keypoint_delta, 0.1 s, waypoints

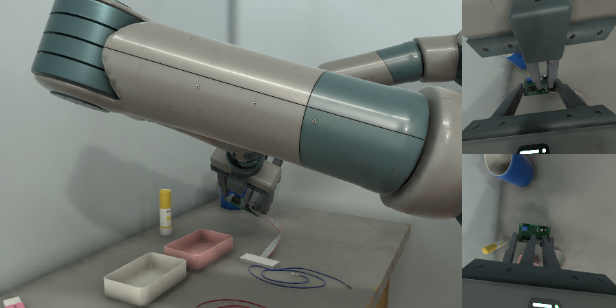R 50 256 922, -34 93 10, 87 36 -35, 17. L 32 257 923, 3 65 76, 87 36 -34, 84. Camera 329, 0 17 99, 100 0 0

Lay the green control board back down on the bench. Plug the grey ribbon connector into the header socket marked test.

R502496499514505495485494506 L500501500493495502510502496
